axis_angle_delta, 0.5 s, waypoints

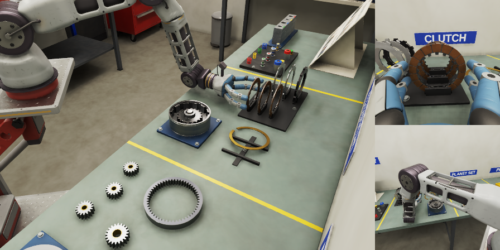R 946 -51 947, 74 -67 0, -67 -74 -1, 118, tips 19 -67 147, 18 67 146, -18 67 147, -18 -67 147. Base. Camera 586 -927 1524, 11 78 -62, 99 -15 -1

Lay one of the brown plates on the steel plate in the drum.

position: 0.0 0.0 0.0; gripper: 11.2; thumb: 0.0 0.3 0.0; index: 0.0 -0.6 0.0; middle: 0.0 -0.7 0.0; ring: 0.0 0.4 0.0
base: 0.0 0.0 0.0
